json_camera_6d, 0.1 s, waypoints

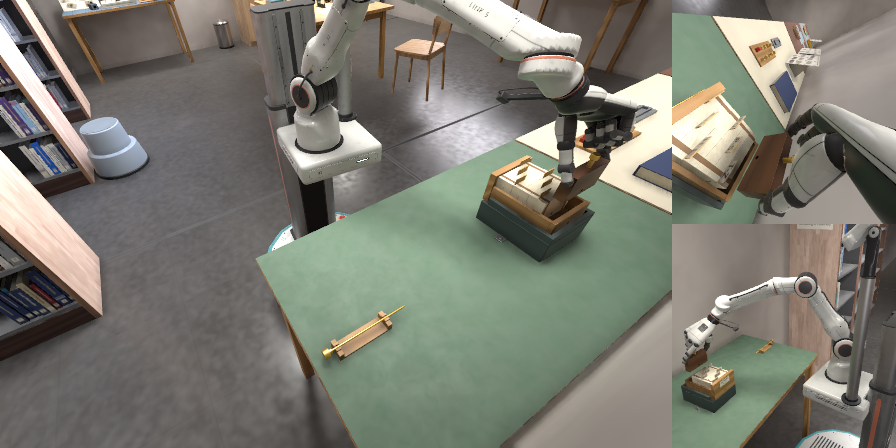R 573 -131 724, 31 89 33, 86 -41 31, 83, tips 21 -5 177, 22 136 178, 9 64 89, -14 61 79, -31 60 72. Base. Camera 1492, -6 -71 -70
{"arm": {"position": [0.573, -0.131, 0.724], "rotation": [-0.409, -0.183, 0.894, 0.858, -0.411, 0.308], "gripper": 0.083, "thumb": [0.021, -0.005, 0.177], "index": [0.022, 0.136, 0.178], "middle": [0.009, 0.064, 0.089], "ring": [-0.014, 0.061, 0.079], "little": [-0.031, 0.060, 0.072]}, "base": [0.000, 0.000, 0.000]}

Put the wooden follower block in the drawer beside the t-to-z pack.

{"arm": {"position": [0.580, -0.110, 0.752], "rotation": [-0.386, -0.192, 0.902, 0.845, -0.466, 0.263], "gripper": 0.068, "thumb": [0.021, 0.012, 0.179], "index": [0.022, 0.116, 0.180], "middle": [0.009, 0.064, 0.088], "ring": [-0.014, 0.062, 0.079], "little": [-0.030, 0.059, 0.072]}, "base": [0.000, 0.000, 0.000]}
